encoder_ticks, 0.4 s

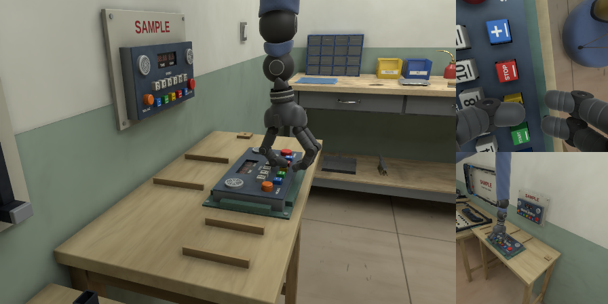R joints -21 128 -60 128 -1 7 16, 237 -661 51, 0 17 -99, -4 99 17, 18, tips 0 -19 154, 15 22 160, -15 21 160. Torso joints 796. Base. Camera 1023 -329 404, -78 -53 -34, -55 83 -2
1810,3504,1368,3500,2040,2122,2233,18,0,-19,154,15,22,160,-15,21,160,796,0,0,2048

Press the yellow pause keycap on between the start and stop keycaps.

1845,3540,1341,3511,2043,2167,2296,87,0,-73,177,15,46,177,-15,46,177,795,0,0,2048
